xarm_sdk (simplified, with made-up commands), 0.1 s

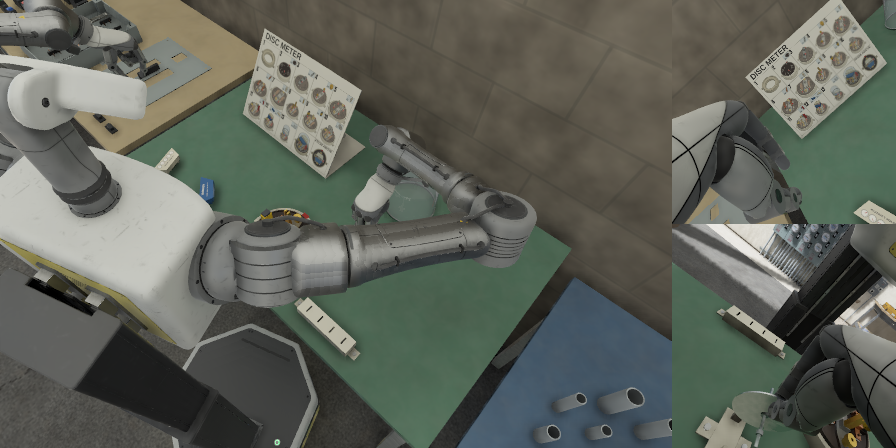R 429 -287 136, -10 4 -99, -93 35 11, 0, tips 17 41 134, 18 54 135, 7 48 69, -11 46 61. L 526 440 315, 0 0 -100, -87 50 0, 12, tips 15 -31 134, 16 -71 135, 7 -47 80, -11 -43 71. Base. Camera -122 -430 1044, 49 21 -84, 40 -92 1
right.set_servo_cartesian([429.4, -287.3, 136.0, 173.5, 0.1, -110.5])
right.set_gripper_position(0)
right.move_thumb(16.9, 41.0, 134.3)
right.move_index(18.2, 53.6, 135.0)
right.move_middle(6.9, 48.2, 68.7)
right.move_ring(-10.6, 45.6, 60.6)
left.set_servo_cartesian([525.6, 439.5, 314.5, 179.9, 0.0, -120.0])
left.set_gripper_position(97)
left.move_thumb(15.4, -31.0, 134.0)
left.move_index(16.4, -71.2, 135.5)
left.move_middle(6.6, -46.9, 79.8)
left.move_ring(-10.7, -43.2, 70.8)
base.move(0.0, 0.0, 0.0)

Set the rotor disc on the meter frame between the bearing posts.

right.set_servo_cartesian([422.2, -259.1, 157.8, 173.2, 0.3, -110.8])
right.move_thumb(18.5, 54.3, 130.0)
right.move_index(19.2, 46.8, 132.0)
right.move_middle(6.9, 48.2, 68.6)
right.move_ring(-11.1, 46.0, 60.2)
left.set_servo_cartesian([525.6, 439.6, 314.5, 179.9, 0.0, -120.0])
left.move_thumb(15.1, -31.5, 133.9)
left.move_index(16.2, -70.7, 135.4)
left.move_middle(6.5, -47.0, 80.0)
left.move_ring(-10.7, -43.1, 70.8)
base.move(0.2, 0.1, 0.0)
